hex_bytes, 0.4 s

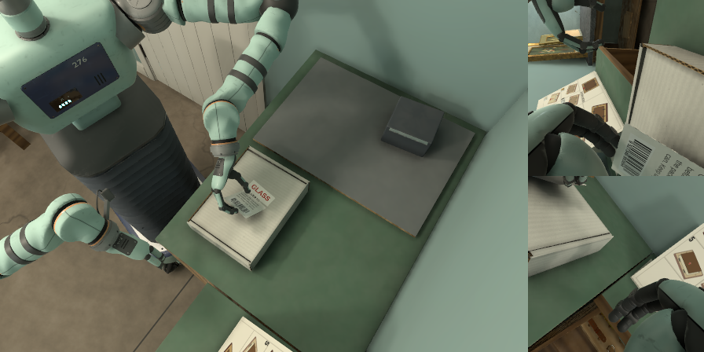R -306 837 211, 0 100 0, 90 0 -43, 47, tips 13 10 104, 18 69 105, 4 69 105. L -100 819 336, 51 77 -37, 54 4 84, 44, tips 13 -10 104, 18 -66 105, 4 -68 105. Base. Camera 925, -5 90 43, 100 5 0

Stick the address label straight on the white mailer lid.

8008008008008008006B18008008008008008008008008008008008007CB8108517F48037B47FF8007F980080084E7FF800800800
